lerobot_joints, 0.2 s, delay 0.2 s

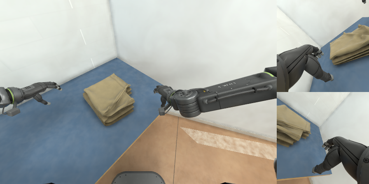R joints 111 46 -130 138 21 -59 102, 456 -102 160, 25 8 -96, 92 30 27, 69, tips 13 -1 105, 18 80 105, 4 80 105, -10 80 102, -23 79 90. L joints 86 101 -98 112 119 -27 -39, 457 407 182, 30 -16 -94, -83 44 -34, 68, tips 13 1 104, 18 -80 105, 3 -79 105, -11 -80 102, -24 -80 90. Torso joints 695. Base. Head 0 49. Camera 131 1 583, 66 0 -75, 0 -100 0
{"right_j1.pos": 111.5, "right_j2.pos": 45.9, "right_j3.pos": -130.1, "right_j4.pos": 137.8, "right_j5.pos": 21.4, "right_j6.pos": -59.1, "right_j7.pos": 102.2, "right_grip.pos": 85, "right_thumb_x.pos": 12.5, "right_thumb_y.pos": -1.5, "right_thumb_z.pos": 104.6, "right_index_x.pos": 17.7, "right_index_y.pos": 79.9, "right_index_z.pos": 105.3, "right_middle_x.pos": 3.5, "right_middle_y.pos": 79.7, "right_middle_z.pos": 105.4, "right_ring_x.pos": -10.3, "right_ring_y.pos": 80.5, "right_ring_z.pos": 102.2, "right_little_x.pos": -22.8, "right_little_y.pos": 78.5, "right_little_z.pos": 90.4, "left_j1.pos": 86.0, "left_j2.pos": 100.5, "left_j3.pos": -97.6, "left_j4.pos": 111.7, "left_j5.pos": 118.8, "left_j6.pos": -26.7, "left_j7.pos": -38.8, "left_grip.pos": 84, "left_thumb_x.pos": 12.9, "left_thumb_y.pos": 0.9, "left_thumb_z.pos": 104.3, "left_index_x.pos": 17.9, "left_index_y.pos": -79.6, "left_index_z.pos": 105.0, "left_middle_x.pos": 3.4, "left_middle_y.pos": -79.3, "left_middle_z.pos": 105.1, "left_ring_x.pos": -10.6, "left_ring_y.pos": -79.9, "left_ring_z.pos": 102.0, "left_little_x.pos": -23.5, "left_little_y.pos": -79.6, "left_little_z.pos": 90.0, "t1.pos": 695.0, "forward.pos": 0.0, "left.pos": 0.0, "turn_left.pos": 0.0, "pan.pos": -0.1, "tilt.pos": 48.6}

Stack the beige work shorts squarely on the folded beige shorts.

{"done": true}
